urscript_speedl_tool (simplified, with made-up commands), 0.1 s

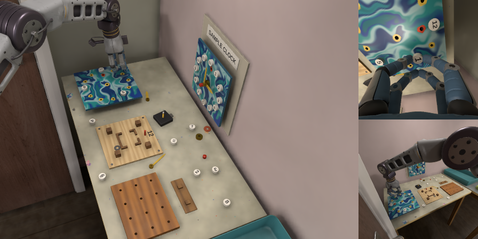R -177 836 1056, 13 99 1, -12 0 99, 17, tips 18 -17 145, 18 16 145, -18 6 146, -18 -5 146. Base. Camera 1723, 5 73 68, 100 -7 0

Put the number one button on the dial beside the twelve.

speedl(in_tool([0.030, 0.072, 0.030, -0.03, 0.00, -0.12]), a=5)
rq_move(252)
set_thumb([0.000, 0.000, 0.000])
set_index([0.000, 0.000, 0.000])
set_middle([0.000, 0.000, 0.000])
set_ring([0.000, 0.000, 0.000])
set_base([0.000, 0.000, 0.00])
